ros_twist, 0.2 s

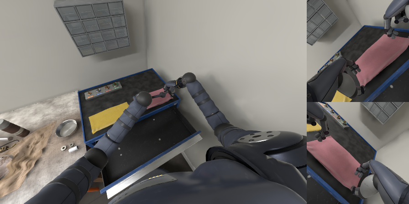R 565 -307 1018, 0 0 -100, 96 30 0, 33, tips 15 23 125, 24 71 126, 6 71 125, -10 40 66, -22 39 60. L 528 -106 1018, 2 1 -100, -100 2 -2, 42, tips 15 -18 125, 23 -75 125, 6 -76 125, -10 -40 66, -21 -39 59. Base. Head -20 52. Camera 123 -26 1576, 58 -21 -79, -34 -94 0

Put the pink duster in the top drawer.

right_twist: {linear: {x: 0.000, y: 0.000, z: 0.000}, angular: {x: 0.00, y: 0.00, z: 0.00}}
right_gripper: {position: 0.034}
right_thumb: {thumb_x: 0.000, thumb_y: 0.000, thumb_z: 0.000}
right_index: {index_x: 0.000, index_y: 0.000, index_z: 0.000}
right_middle: {middle_x: 0.000, middle_y: 0.000, middle_z: 0.000}
right_ring: {ring_x: 0.000, ring_y: 0.000, ring_z: 0.000}
right_little: {little_x: 0.000, little_y: 0.000, little_z: 0.000}
left_twist: {linear: {x: 0.024, y: -0.021, z: 0.001}, angular: {x: 0.00, y: 0.07, z: 0.01}}
left_gripper: {position: 0.042}
left_thumb: {thumb_x: 0.000, thumb_y: 0.000, thumb_z: 0.000}
left_index: {index_x: 0.000, index_y: 0.000, index_z: 0.000}
left_middle: {middle_x: 0.000, middle_y: 0.000, middle_z: 0.000}
left_ring: {ring_x: 0.000, ring_y: 0.000, ring_z: 0.000}
left_little: {little_x: 0.000, little_y: 0.000, little_z: 0.000}
cmd_vel: {linear: {x: 0.000, y: 0.000}, angular: {z: 0.00}}
head: {pan: 0.00, tilt: 0.00}
